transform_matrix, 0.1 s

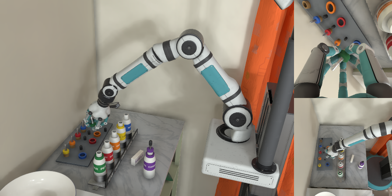R 724 22 177, 43 -7 -90, 2 100 -7, 26, tips 0 -21 147, 20 -6 145, 13 17 145, -12 16 146, -18 -6 146. Base. Camera 139 1166 995, 23 -85 -46, -96 -28 4
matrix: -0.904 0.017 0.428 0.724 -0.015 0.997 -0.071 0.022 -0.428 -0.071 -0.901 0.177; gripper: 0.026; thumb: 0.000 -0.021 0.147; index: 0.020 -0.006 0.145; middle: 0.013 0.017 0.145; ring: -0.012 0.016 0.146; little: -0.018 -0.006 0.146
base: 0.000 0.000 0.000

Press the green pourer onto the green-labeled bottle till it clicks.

matrix: -0.914 0.015 0.405 0.697 -0.012 0.998 -0.065 0.065 -0.405 -0.064 -0.912 0.185; gripper: 0.011; thumb: 0.000 -0.008 0.139; index: 0.008 -0.006 0.140; middle: 0.004 0.008 0.139; ring: -0.004 0.003 0.139; little: -0.005 -0.002 0.139
